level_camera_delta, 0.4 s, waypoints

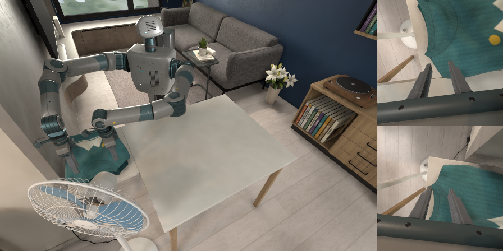R -535 849 550, 11 97 -21, -47 24 85, 40. L -366 849 635, 0 100 0, -48 1 88, 40. Base. Camera 968, 2 70 72, 100 -3 0

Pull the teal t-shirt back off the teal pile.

R502560498524501513500 L485559496501500501500 B500500500
